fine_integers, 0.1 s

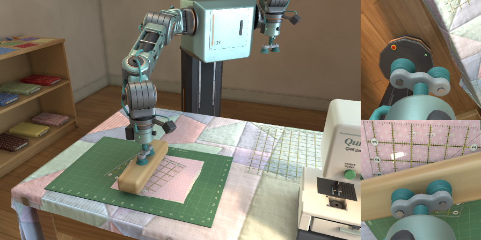R 646 -583 45, 0 0 -100, 74 -67 0, 40. L 458 -31 248, 0 0 -100, 0 -100 0, 40. Camera 1343 -786 510, -82 37 -43, 41 91 -1
64556,-58260,4504,-28673,-12763,-65,4000,45777,-3082,24774,-31412,-9,-4,4000

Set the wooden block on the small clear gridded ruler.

64614,-58183,5274,-28667,-12764,-59,4000,45779,-3077,24773,-31413,-8,-4,4000
